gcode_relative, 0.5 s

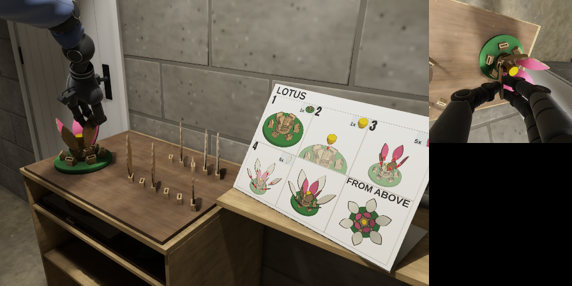R 268 -868 169, 47 5 -88, 63 68 37, 0, tips 0 -9 176, 15 12 178, -15 10 178. Base. Camera -790 -1012 511, 90 -21 -38, -22 -98 1

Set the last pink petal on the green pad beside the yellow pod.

G91 G1 X2.0 Y2.3 Z-9.7 A-0.4 B0.1 C0.1 S0.0
